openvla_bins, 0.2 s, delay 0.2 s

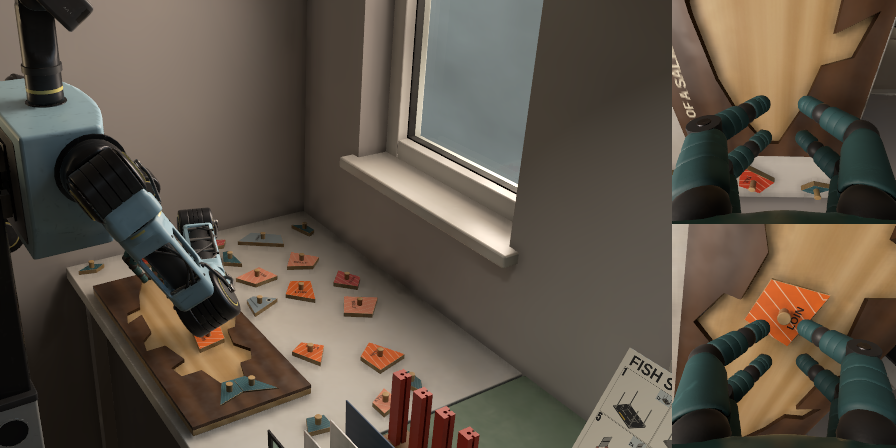R -293 198 1794, -2 89 45, -54 36 -76, 23, tips 19 -20 131, 19 19 131, -19 20 131, -19 -20 131. L -434 111 1930, -3 90 44, -84 22 -50, 23, tips 19 20 131, 19 -20 131, -19 -20 131, -19 19 131. Base. Camera 1872, 3 -90 -44

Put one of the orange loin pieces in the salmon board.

127 138 133 128 128 128 52 128 128 128 128 128 128 128 128 128 128 128 128 128 128 128 128 128 128 54 128 128 128 128 128 128 128 128 128 128 128 128 128 128 128
